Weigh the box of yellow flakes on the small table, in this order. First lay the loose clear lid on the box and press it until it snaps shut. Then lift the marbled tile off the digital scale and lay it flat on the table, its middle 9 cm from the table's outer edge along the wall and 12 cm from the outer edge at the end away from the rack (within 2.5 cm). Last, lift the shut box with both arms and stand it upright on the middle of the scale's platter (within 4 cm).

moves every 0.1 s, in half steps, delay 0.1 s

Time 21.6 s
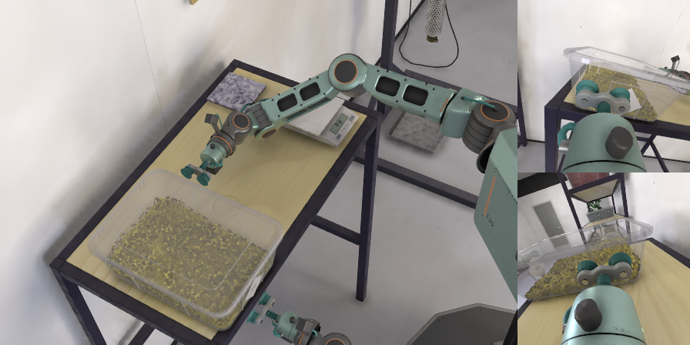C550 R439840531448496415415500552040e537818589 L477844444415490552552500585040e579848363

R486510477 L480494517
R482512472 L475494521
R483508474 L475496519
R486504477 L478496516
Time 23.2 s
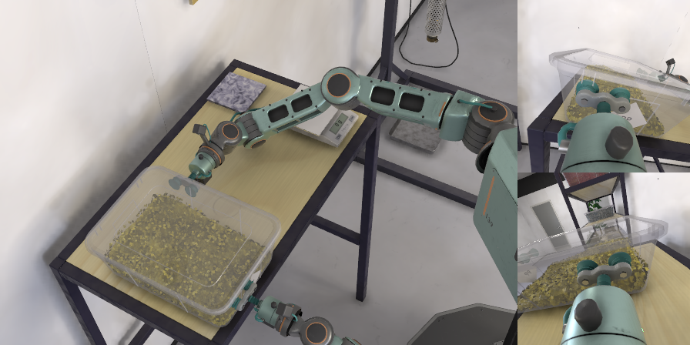C550 R432839522448497415415501552000e532820581 L468838450415491552552499585000e572844371

R502470499 L504474499
R502478499 L502482499
R503486501
hold
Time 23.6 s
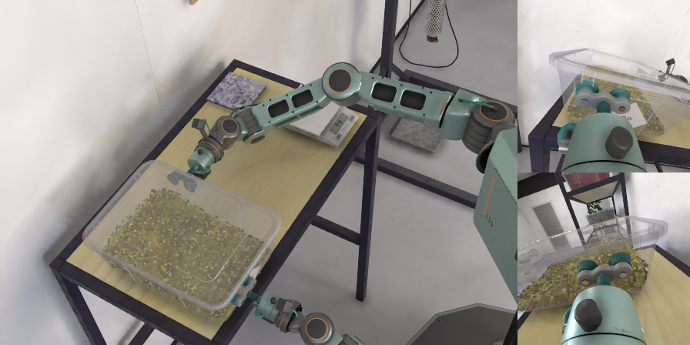C550 R432835522448496415415501552000e533818581 L468834450415490552552499585000e571842370

hold
hold
hold
hold
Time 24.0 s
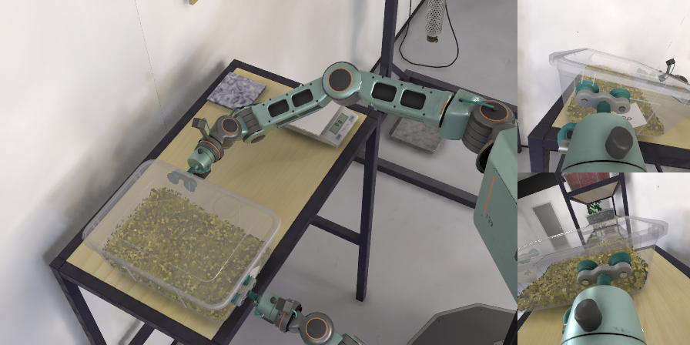C550 R432835522448496415415501552000e533817582 L468834450415490552552499585000e571842370

R504492501
hold
hold
R504494499
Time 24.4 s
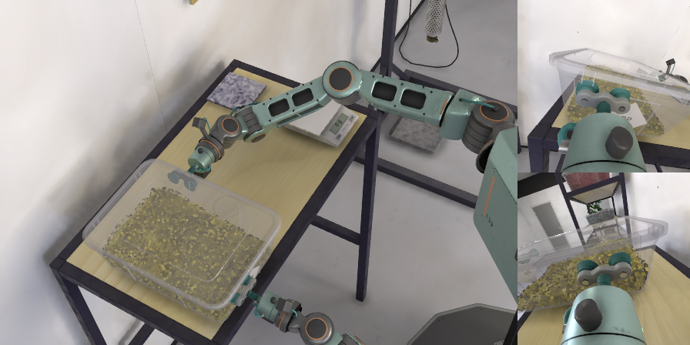C550 R433834522448496415415500552000e533817582 L468834450415490552553499585000e571842370

hold
R504494501
R508490504 L505492503
R512486511499500503500 L506486506496500501500
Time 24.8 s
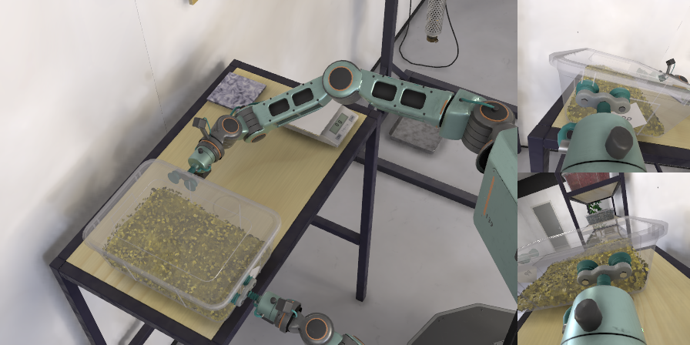C550 R433834523448496415415500552000e533817582 L468834450415490552553499585000e571842370

R519478519499502503500 L511478513496502501500
R528470529501504502500 L513472521498504501500
R538464540501506502500 L518468530498506501500e493488504
R548464552499508503500e546454558 L523466539496508501500e492490507
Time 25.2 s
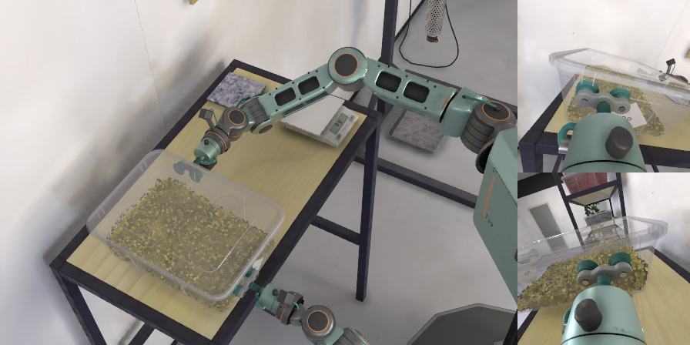C550 R437830527445497417417500555000e537812588 L470830454417490555555498583000e571840371

R558468563499510503500e560460569 L528468548496510501500
R565474571501510502500 L531474557498512501500
R572484579499512503500 L534482565498514501500
R576492585499512503500 L535490569497516503500
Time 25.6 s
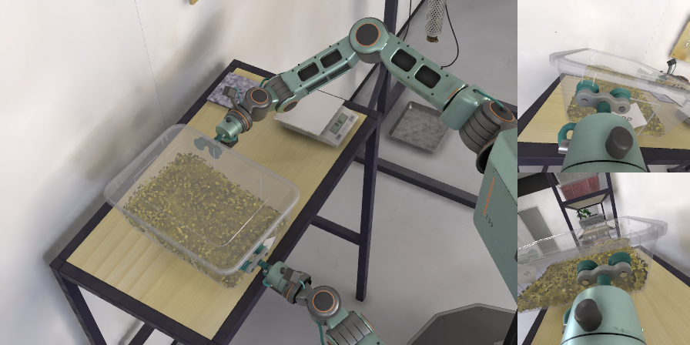C550 R450824541437497422422500563000e550803604 L476824466422490562562499578000e568838373

R576494585499512503500 L536496570499516503500
R575496583499512503500 L535496569498516501500
R577498580499512503500 L535496569498516501500
R575498576499512503500e618644552 L535496569499516503500
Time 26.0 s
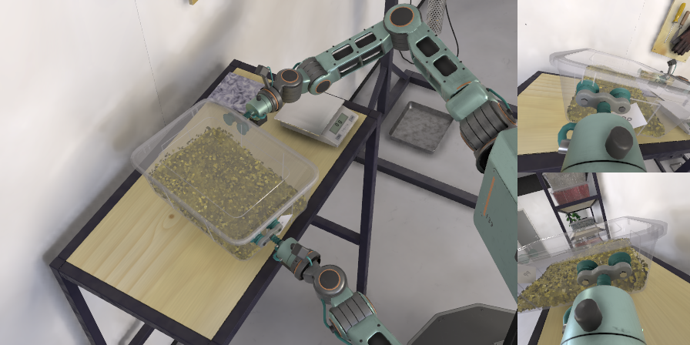C550 R466824560428497431431500572000e573808621 L484824481430490570571499571000e565838379

R577498576499512503500e607656524 L536496570499516503500
R581498579499514503500 L534496577499518503500
R581498579499514503500 L534496577499518503500
R578496578499514503500 L534496577499518503500
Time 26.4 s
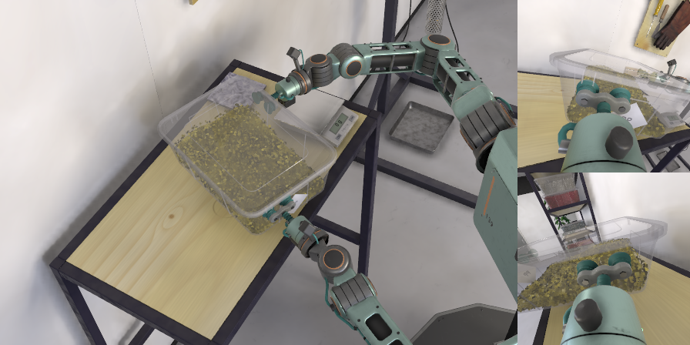C550 R483824578420496440440500580000e598839627 L491824497439490578579499562000e561838386

R575496576499514503500 L532498578499516503500
R573498575501512502500 L532498578499516503500e483502552
R575498574501514502500 L532498578499516503500e486504553
R577496574499514503500 L532496578499518503500
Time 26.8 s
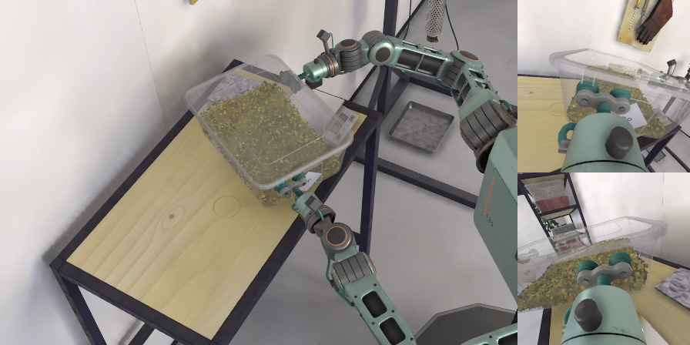C550 R502824597413496451450500587000e621854624 L499824516450490586586499550000e557838400

R575496574501514502500 L532496580499516503500
R572496573501514502500 L532498580499516503500
R570498572501514502500e560518478 L530498579499516503500
R569500570501514502500e556514478 L529500577499516503500
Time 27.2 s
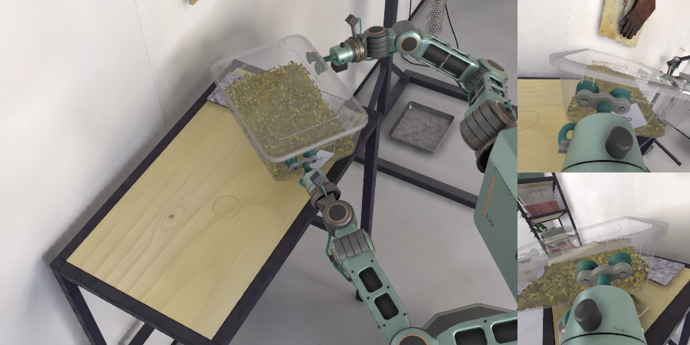C550 R519824614408496460460500592000e635858619 L506824534460490591592499540000e554837413

R560502562501512502500e548508480 L529504570501514502500
R552506555501510502500e539502485 L530508560501510502500
R540512544501508502500e530502488 L526512548
R528516535e522504489 L521516537499504503500
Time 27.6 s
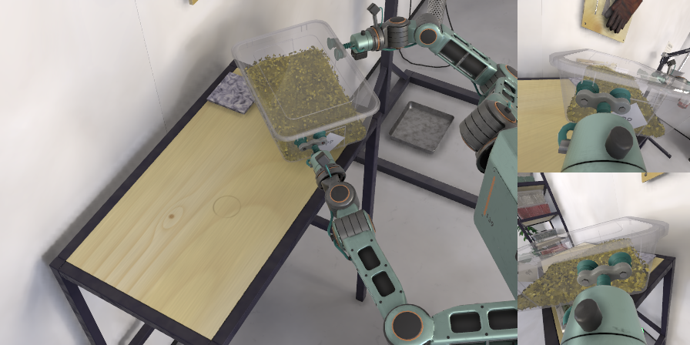C550 R530826625406496466466500594000e643859616 L511826547467490594594499533000e554838422

R516518524e514504491 L515520527
R509520516e510504492 L509522516501502502500
R504516507e506504494 L507518508
R503512501500502500500e503506495 L505512503
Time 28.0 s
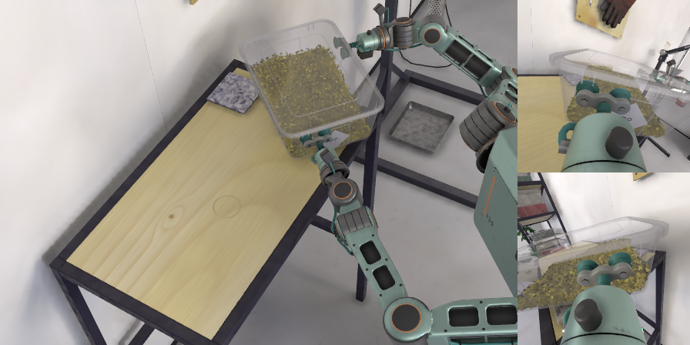C550 R533831631406496467467500595000e647859614 L514831552468490594595499532000e555841428

R502506499 L504508499
R500502500 L502504499
hold
hold
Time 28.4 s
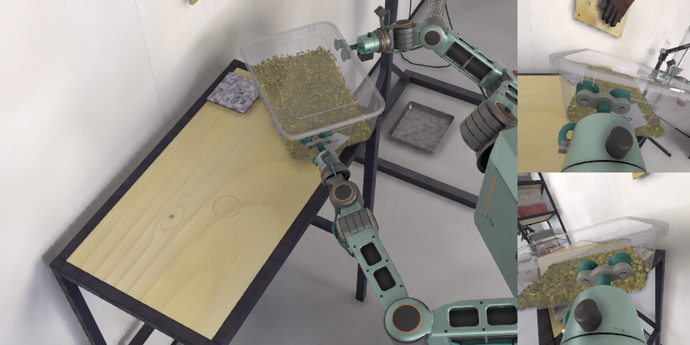C550 R534832631406495467467499595000e647860613 L514832552468490594595500532000e555842428

R498502501499502498530 L500502500500502500530
hold
hold
hold
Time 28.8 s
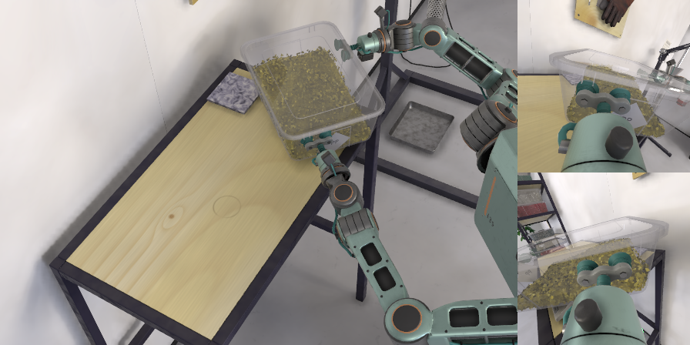C550 R534832631405495468468499595040e647860613 L514832552468489594595500532040e555842428

hold
hold
R502500499 L501500497
R504500501 L501500496
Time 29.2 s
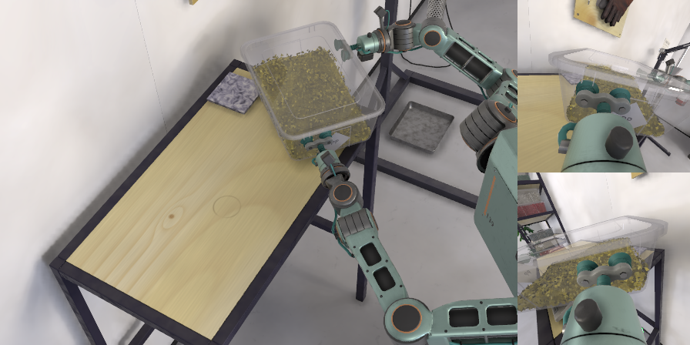C550 R534833631405496468468500595040e647860613 L514832552469490594595500531040e555842428

R516498505 L505498484
R535496510 L513494464
R551490515 L519492448
R561488520 L522488438
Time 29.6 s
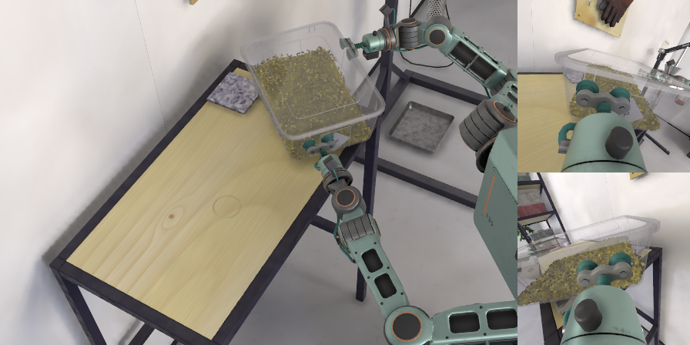C550 R539832633405496468468500595040e650860612 L516832547469490594595500531040e555842424

R557488519e530492488 L519488443
R540492514e513504489 L514492460
R521496508e501508496 L508496479
R508500504e497504499
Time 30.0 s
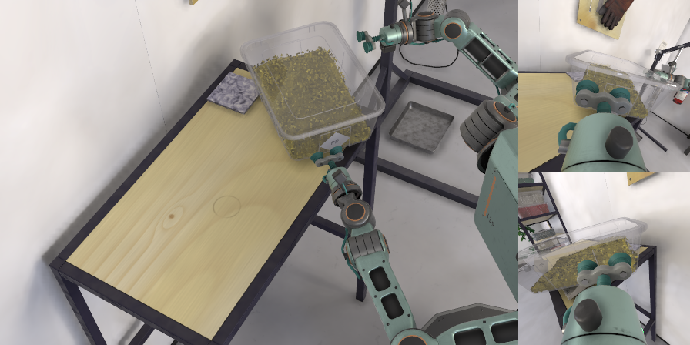C550 R550830636405496468468500595040e656860609 L520830536469490594595500531040e555842410

Re498502501
hold
hold
L499498498
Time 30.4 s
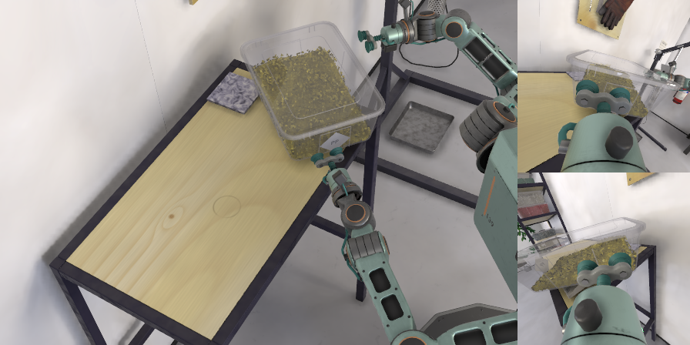C550 R550830636405496468468500595040e656860609 L520830536469490594595500531040e555842410

hold
R497500499 L499498498
L499498498
R497500499
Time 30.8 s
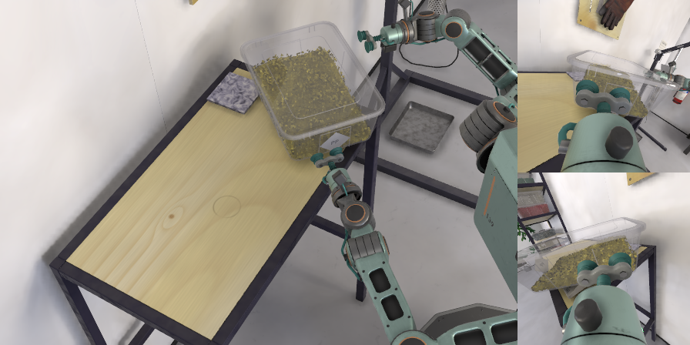C550 R550830636405496468468500595040e656860609 L520830535469490594595500531040e555842410

hold
R500500500
hold
hold
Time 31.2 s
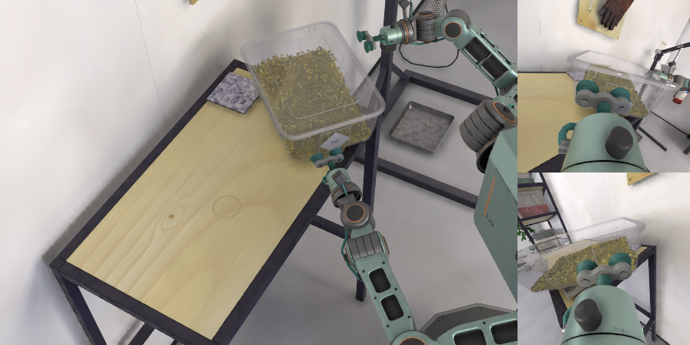C550 R550830636405496468468500595040e655860609 L520830535469490594595500531040e555842410

hold
hold
hold
hold
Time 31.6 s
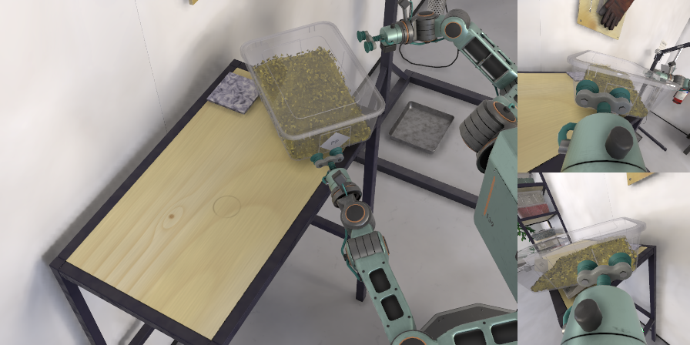C550 R550830636405496468468500595040e655860609 L520830535469490594595500531040e555842410

hold
hold
hold
hold
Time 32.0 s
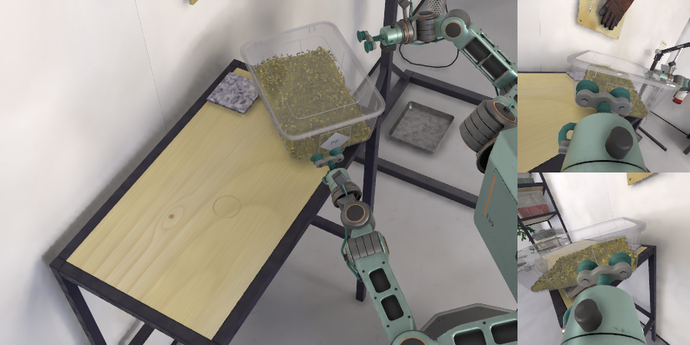C550 R550830636405496468468500595040e655860609 L520830535469490594595500531040e555842410

hold
hold
hold
hold
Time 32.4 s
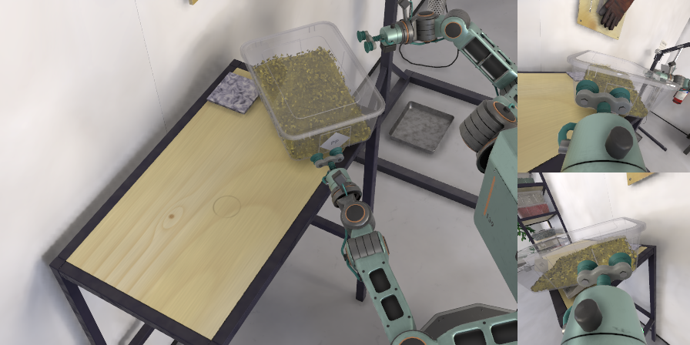C550 R550830636405496468468500595040e655860609 L520830535469490594595500531040e555842410

done
